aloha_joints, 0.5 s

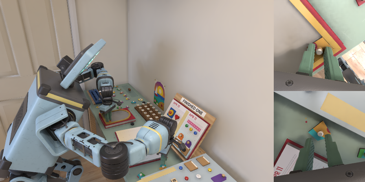R joints 142 71 -110 99 -84 87 -103, 501 -446 53, 0 0 -100, -78 -63 0, 21. L joints 134 20 -98 122 -84 81 -134, 369 32 44, 0 -1 -100, -82 -58 1, 18. Torso joints 307. Base. Camera 63 -1037 769, 39 82 -42, 90 -43 1
[2.334, 0.352, -1.704, 2.136, -1.467, 1.408, -2.335, 0.16, 2.480, 1.236, -1.918, 1.719, -1.471, 1.515, -1.793, 0.19, 0.307, 0.000, 0.000, 0.000]

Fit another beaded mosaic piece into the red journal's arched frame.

[2.372, 0.393, -1.658, 2.126, -1.402, 1.450, -2.340, 0.19, 2.480, 1.235, -1.918, 1.719, -1.471, 1.515, -1.792, 0.19, 0.307, 0.000, 0.000, 0.000]
